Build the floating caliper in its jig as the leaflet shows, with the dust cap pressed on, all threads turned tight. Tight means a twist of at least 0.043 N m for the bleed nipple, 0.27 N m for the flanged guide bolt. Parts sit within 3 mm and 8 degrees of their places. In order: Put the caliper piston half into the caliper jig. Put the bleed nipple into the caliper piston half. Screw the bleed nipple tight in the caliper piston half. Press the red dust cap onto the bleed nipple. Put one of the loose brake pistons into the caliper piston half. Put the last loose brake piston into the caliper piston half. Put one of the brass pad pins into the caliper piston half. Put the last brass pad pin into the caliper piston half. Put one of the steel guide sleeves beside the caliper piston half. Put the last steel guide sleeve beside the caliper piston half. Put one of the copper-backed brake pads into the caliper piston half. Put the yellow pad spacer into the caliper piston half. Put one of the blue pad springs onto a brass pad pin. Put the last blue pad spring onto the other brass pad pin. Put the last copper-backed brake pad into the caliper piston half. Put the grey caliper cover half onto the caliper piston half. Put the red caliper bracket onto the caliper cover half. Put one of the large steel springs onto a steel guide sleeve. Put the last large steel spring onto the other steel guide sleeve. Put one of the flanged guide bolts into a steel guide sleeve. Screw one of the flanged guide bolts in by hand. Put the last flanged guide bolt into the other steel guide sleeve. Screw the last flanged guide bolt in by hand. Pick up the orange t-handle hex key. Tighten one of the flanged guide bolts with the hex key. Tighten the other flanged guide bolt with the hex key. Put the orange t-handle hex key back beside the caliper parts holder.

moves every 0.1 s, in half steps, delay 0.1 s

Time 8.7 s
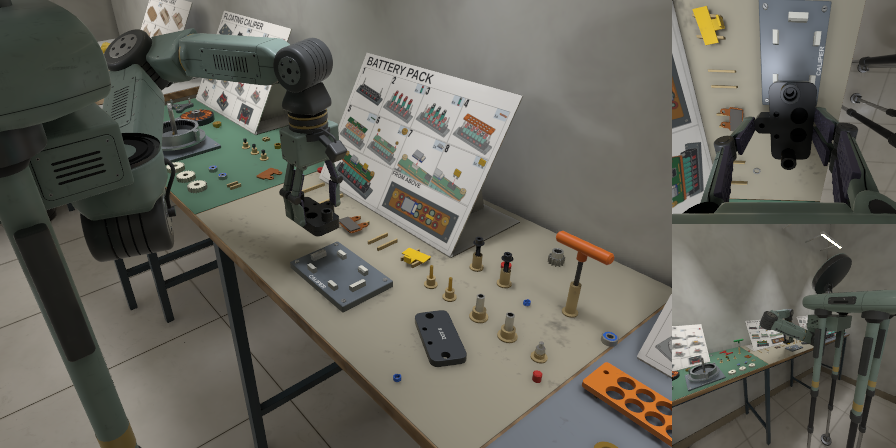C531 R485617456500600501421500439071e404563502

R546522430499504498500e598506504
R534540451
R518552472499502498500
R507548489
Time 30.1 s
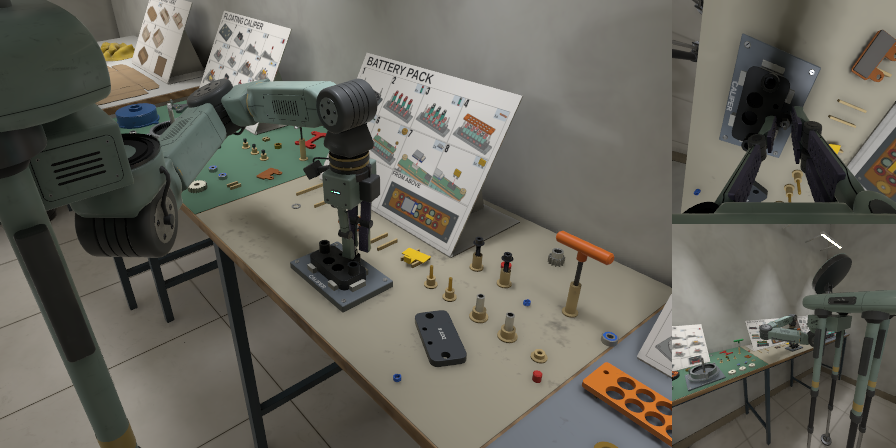C531 R499630446500600500554500584019e436588507

R500500500500462500500
R500500500500414500500
R500500500500388500500
R500500500500384500500
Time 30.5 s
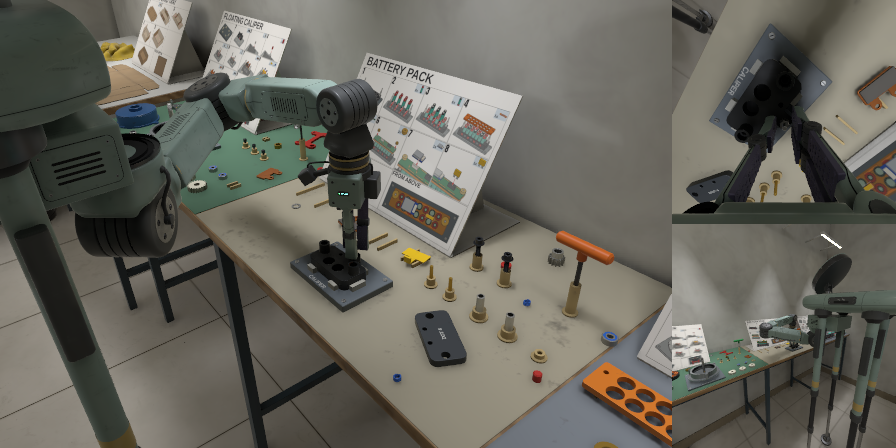C531 R499630446500600500516500599019e435585507

R500500500498382501500e486452492
R501500502500384500500
R501500502500380500500
R500500500500382500500
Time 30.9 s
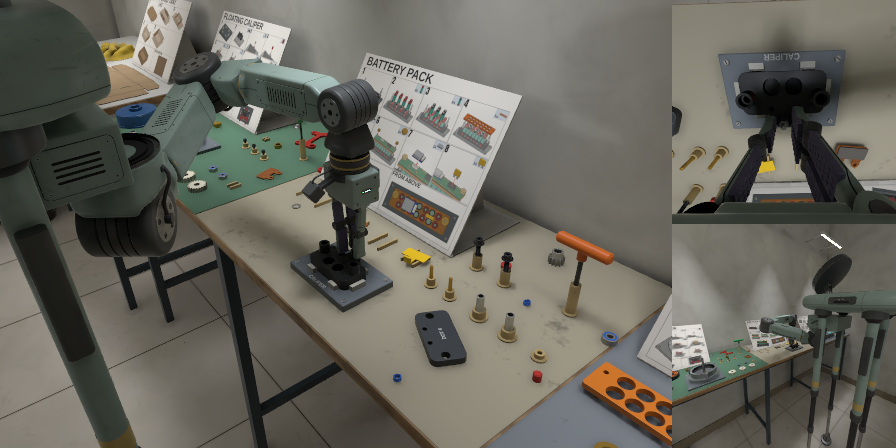C531 R499630446500600500435500576019e432575506

R500498500499384498500
R500500500499384498500e492484495
R501500502500382500500e497496499
R501500502498382501500e500502500
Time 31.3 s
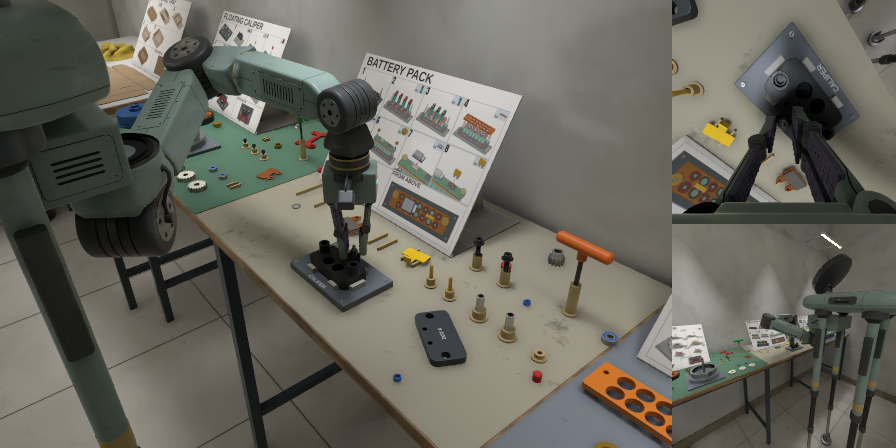C531 R499630446500600500400500500019e429568504

R500500500500380500500e497496499
R500500500500384500500e498500501
R500500500500384500500e500510504
R498500501500382500500e498502501
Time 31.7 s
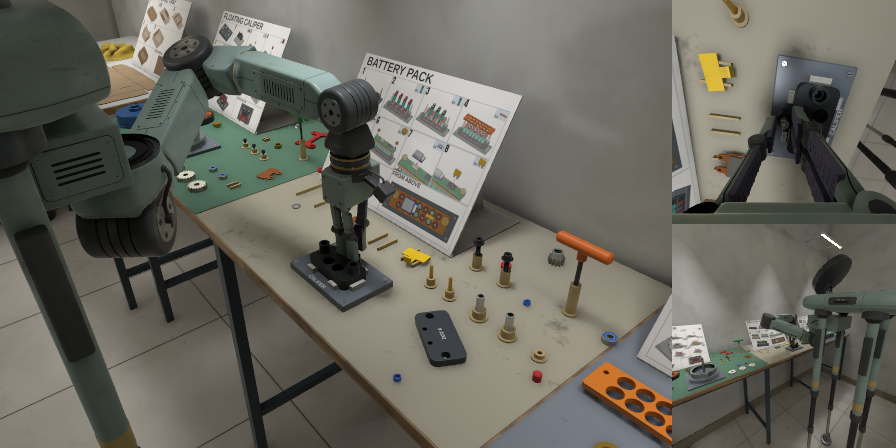C531 R499630446500600500436500423019e429567503

R497500499500380500500e498500501
R500500500500382500500e497496499
R500500500500384500500e499496498
R500500500500382500500e499496498
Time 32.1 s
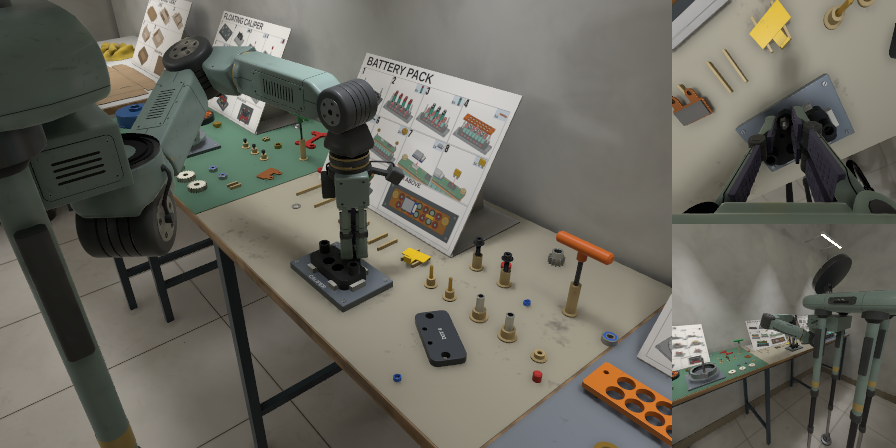C531 R499630446500600500519500402019e429568504

R499498498500384500500e502508503
R499500498500382500500e500498500
R500500500500384500500e500502500
R500500500500386500481e499496498
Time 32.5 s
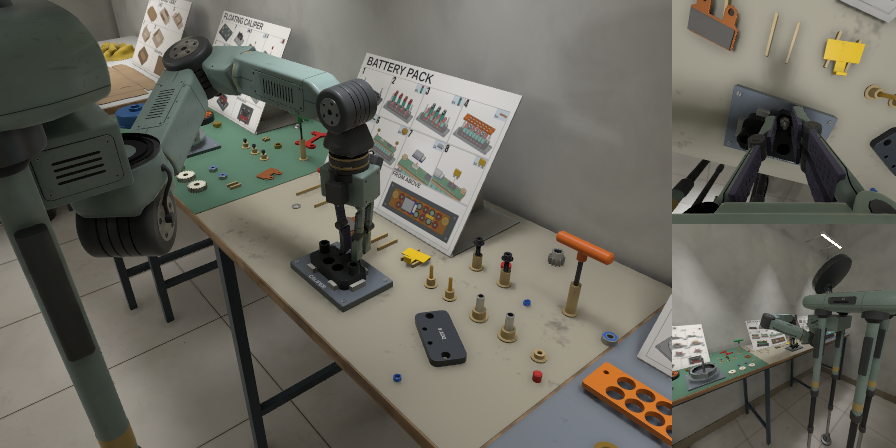C531 R499630446500600500587500451019e429567504

R500500500500420500500
R500500500500466500500
hold
hold
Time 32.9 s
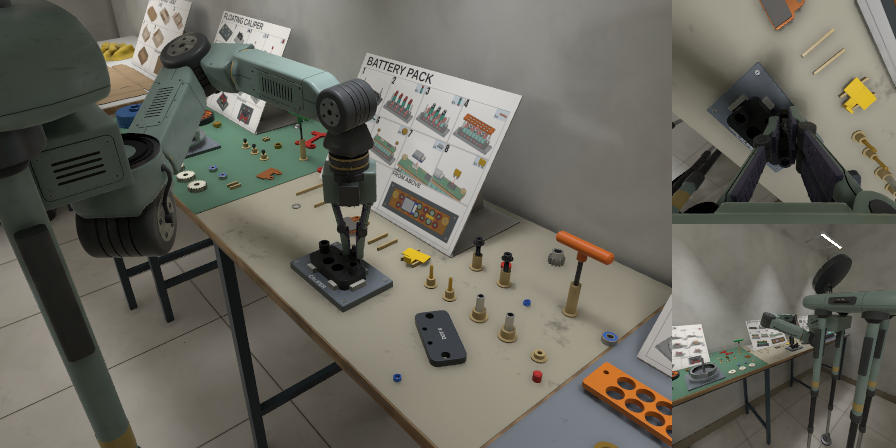C531 R499630446500600500600500495010e429566503

hold
R500500500500504500500
R500500500500538500500
R500500500500584500500
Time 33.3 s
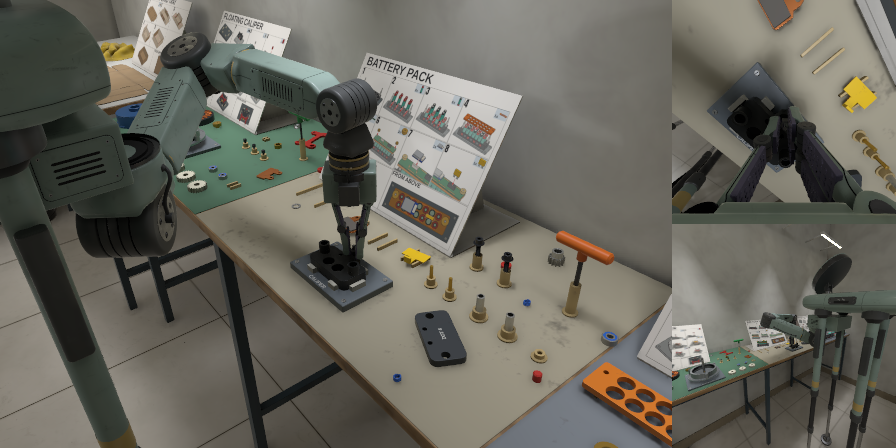C531 R499630446500600500600500490009e429566503

R500500500500612500500
R501500502500618500500e515556514
R500500500500616500500
R500500500500618500500
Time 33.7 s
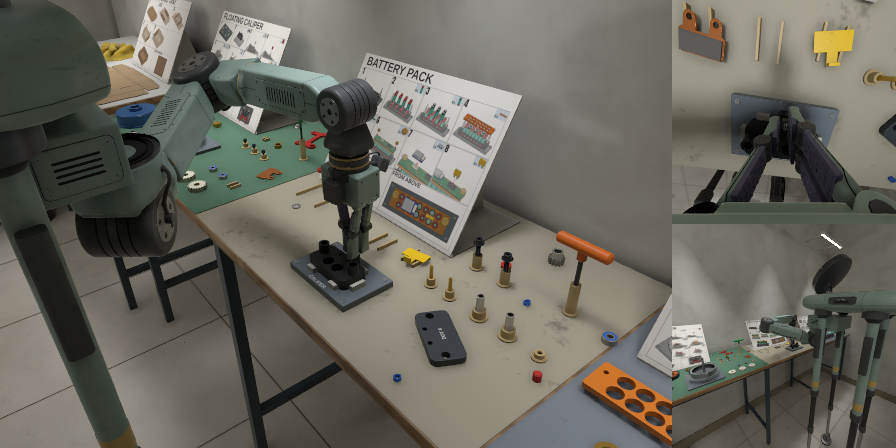C531 R499630446500600500562500421009e431575506

R500500500500618500500
R500500500500620500500e505514501
R500500500500616500500e503506501
R500500500500618500500e499494498
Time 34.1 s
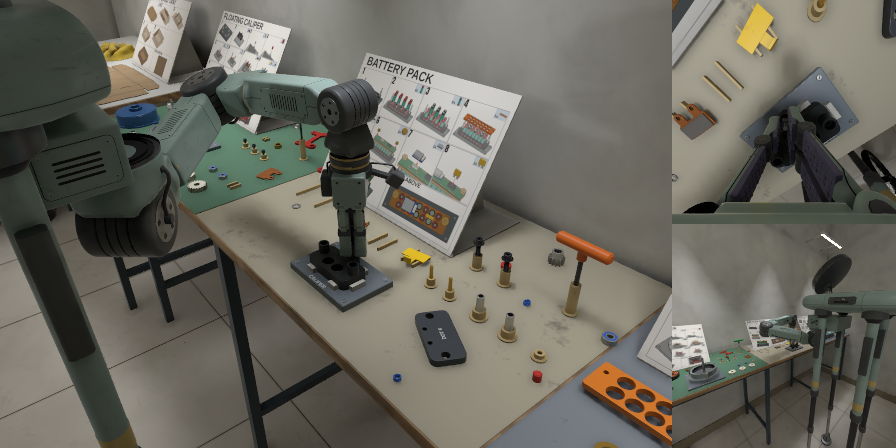C531 R499630446500600500480500402009e433582507

R500500500500620500500e500500500
R500500500500620500500e502500499
R500500500500620500500e500498500
R500500500500618500500
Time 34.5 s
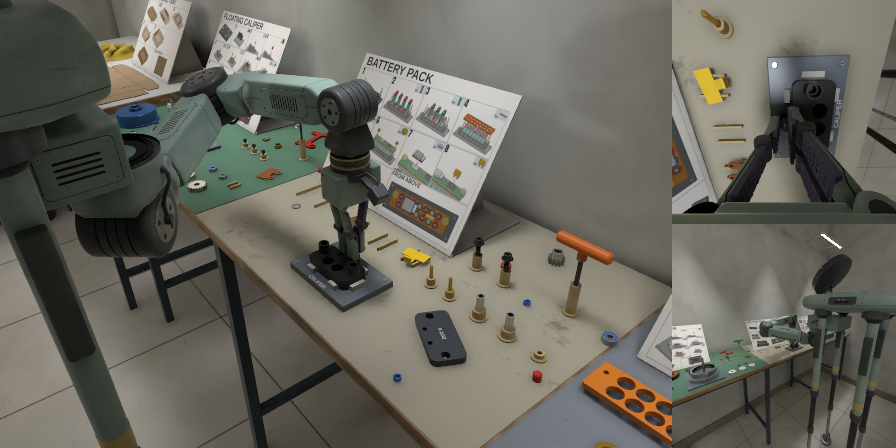C531 R499630446500600500412500453009e434583507

R500500500500618500500e500500500
R500500500500616500500e500500500
R500500500500618500500e500498500
R500500500502620499500e500498500
